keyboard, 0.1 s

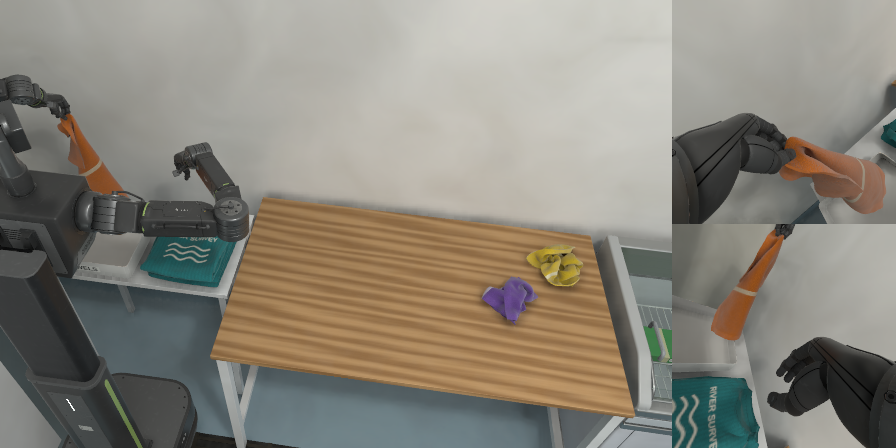R -464 1222 1393, -11 98 13, -61 -17 77, 22, tips 13 22 104, 18 57 105, 3 57 105, -10 57 102, -24 59 92. L -858 1093 1505, 1 100 5, -20 5 -98, 0, tips 20 -44 102, 18 -59 105, 7 -45 107, -10 -47 102, -24 -48 92. Base. Camera 1651, 2 72 69, 100 -3 0

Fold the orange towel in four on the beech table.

R> w1 L> w1 B -5 -2 0.0
